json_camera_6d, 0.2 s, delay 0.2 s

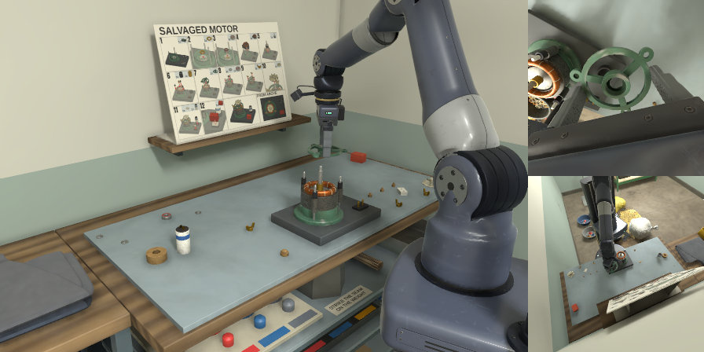R 166 -79 1188, 0 93 36, 5 -36 93, 93. Base. Camera 514, 0 -94 -35
{"arm": {"position": [0.166, -0.079, 1.188], "rotation": [-0.999, -0.019, 0.044, 0.048, -0.356, 0.933], "gripper": 0.093}, "base": [0.000, 0.000, 0.000]}

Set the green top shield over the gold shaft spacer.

{"arm": {"position": [0.148, -0.084, 1.097], "rotation": [-0.995, 0.034, -0.094, -0.100, -0.352, 0.931], "gripper": 0.083}, "base": [0.000, 0.000, 0.000]}
